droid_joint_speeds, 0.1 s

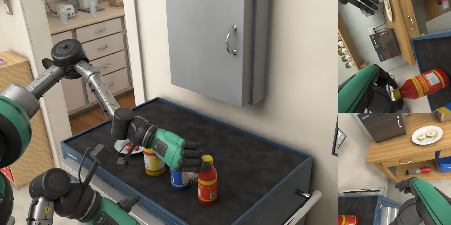R joints 63 41 -42 136 43 -104 143, 471 -73 131, 46 68 -57, 56 -72 -41, 96, tips 15 -12 123, 21 106 124, 4 106 125, -13 107 122, -28 104 102. L joints -46 128 53 122 25 -38 17, 590 127 129, 87 28 -39, -30 95 2, 13, tips 16 -26 124, 16 -63 125, 7 -45 63, -10 -43 56, -22 -42 51. Torso joints 246. Camera 548 -636 663, -4 89 -46, 100 1 -7

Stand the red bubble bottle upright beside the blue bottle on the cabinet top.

[0.00, 0.00, 0.00, 0.00, 0.00, 0.00, 0.00, 0.00, 0.000, 0.000, 0.000, 0.000, 0.000, 0.000, 0.000, 0.000, 0.000, 0.000, 0.000, 0.000, 0.000, 0.000, 0.000, -0.01, 0.00, 0.00, 0.00, -0.02, 0.00, 0.01, 1.00, 0.002, 0.049, 0.014, 0.003, -0.049, 0.015, 0.000, 0.000, 0.000, 0.000, 0.000, 0.000, 0.000, 0.000, 0.000, 0.000]
